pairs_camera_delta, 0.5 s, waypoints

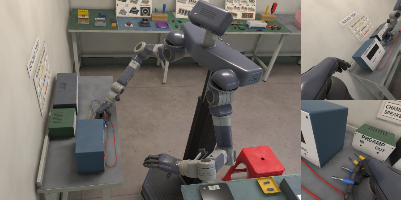R -293 146 1655, 6 96 26, -94 14 -31, 3, tips 17 34 106, 19 58 108, 6 44 64, -10 41 57, -22 41 52. L 34 298 1148, -47 56 68, 77 64 1, 96, tips 15 12 123, 21 -106 124, 4 -106 125, -13 -107 122, -28 -104 102. Base. Camera 1198, 9 -78 -62

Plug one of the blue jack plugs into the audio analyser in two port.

R: position x=-5 y=-20 z=+2 rotation rx=-1.4 ry=+6.5 rz=+3.8 grip=-2 thumb thumb_x=+1 thumb_y=+9 thumb_z=-5 index index_x=+1 index_y=-8 index_z=-4 middle middle_x=+0 middle_y=+0 middle_z=-1 ring ring_x=+0 ring_y=+1 ring_z=-1 little little_x=+0 little_y=+1 little_z=+0 | L: position x=+0 y=+1 z=+0 rotation rx=+0.3 ry=-0.1 rz=-0.3 | base forward=+0 left=+0 turn_left=+0.0
